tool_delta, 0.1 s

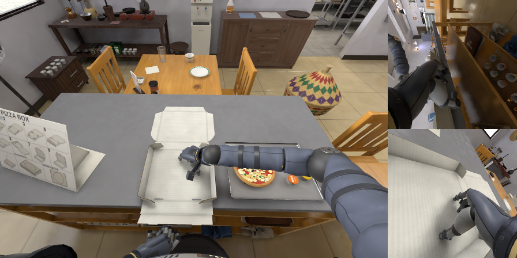R -24 666 336, -1 100 1, -76 -1 65, 68, tips 17 -11 123, 16 100 125, 6 43 74, -10 40 66, -21 39 60. L -109 698 89, 1 64 77, -100 3 -1, 29, tips 16 -17 107, 16 -78 107, 6 -44 75, -10 -40 66, -22 -39 59. Base. Camera 680, 0 77 64, 100 0 0

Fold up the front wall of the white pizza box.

R499496512501500501485t502503501i500492502m500500500r500500500l500500500 L500500501500500500501t499500499i500500500m500500500r500500500l500500500
